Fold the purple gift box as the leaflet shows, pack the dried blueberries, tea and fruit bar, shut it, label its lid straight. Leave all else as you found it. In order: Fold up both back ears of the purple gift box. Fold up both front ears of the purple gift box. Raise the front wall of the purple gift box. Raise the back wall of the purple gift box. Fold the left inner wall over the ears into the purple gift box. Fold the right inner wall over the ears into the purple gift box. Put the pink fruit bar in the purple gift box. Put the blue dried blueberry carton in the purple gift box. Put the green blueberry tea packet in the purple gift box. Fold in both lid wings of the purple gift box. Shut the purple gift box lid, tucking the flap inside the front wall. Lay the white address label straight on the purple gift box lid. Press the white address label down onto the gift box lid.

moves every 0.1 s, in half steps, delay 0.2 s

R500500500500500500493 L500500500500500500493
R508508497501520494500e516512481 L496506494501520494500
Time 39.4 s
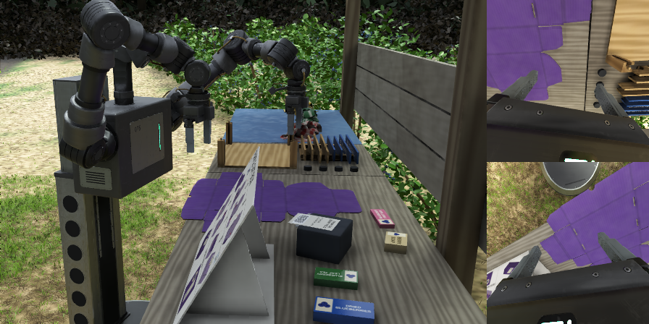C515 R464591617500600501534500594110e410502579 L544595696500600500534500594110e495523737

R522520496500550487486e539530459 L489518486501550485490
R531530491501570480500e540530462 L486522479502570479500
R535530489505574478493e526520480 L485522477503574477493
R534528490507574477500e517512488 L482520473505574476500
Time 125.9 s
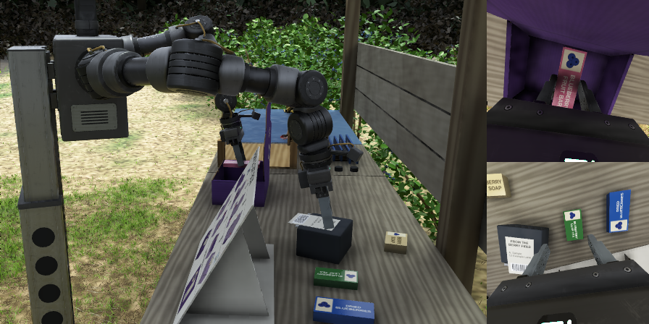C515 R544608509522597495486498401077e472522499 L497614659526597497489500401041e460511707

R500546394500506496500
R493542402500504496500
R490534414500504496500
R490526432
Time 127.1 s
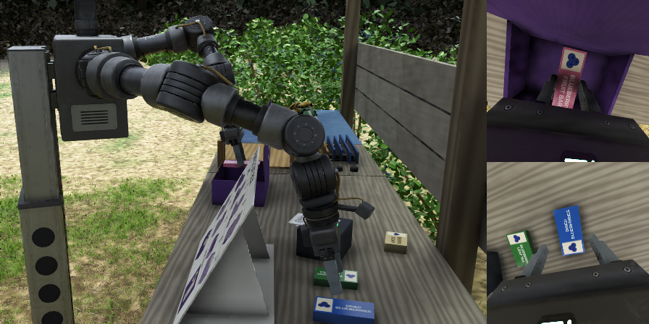C515 R542623474525597495480500402080e469533495 L497614659526597497489500401041e460511707

hold
hold
R507526495500502500500
R514550489500504500500
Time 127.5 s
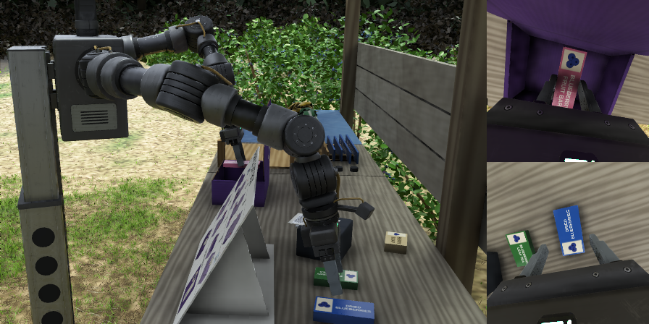C515 R542623474525597495479500402080e469533495 L497614659526597497489500401041e460511707

R516556490500504500500
R514548494
R508540497500502500500
R504532497 L497498501
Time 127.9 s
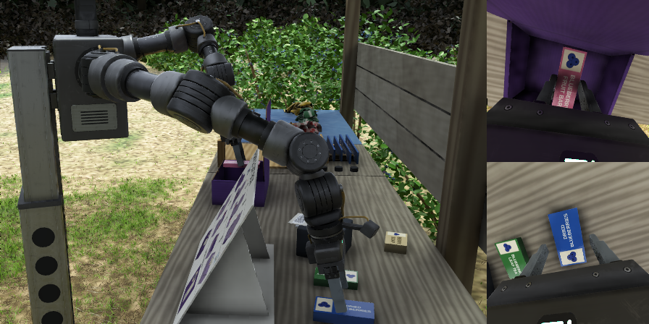C515 R545632472525597494477500403080e474538500 L497614659526597497489500401041e460511707

R503518499
hold
hold
hold
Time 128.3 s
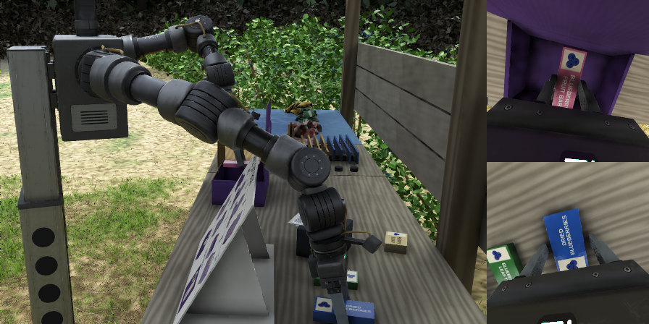C515 R546638471525597494477500403080e478544504 L497614659526597497489500401041e460511707

hold
hold
hold
R500496500
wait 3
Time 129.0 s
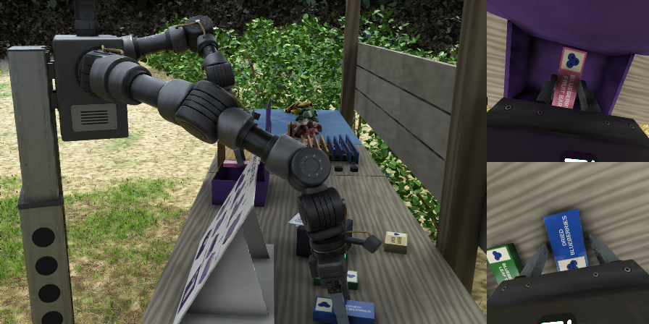C515 R546638471525597494476500403080e478544504 L497614659526597497489500401041e460511707

R499500502500500500497
hold
hold
R500498500500500500497
hold
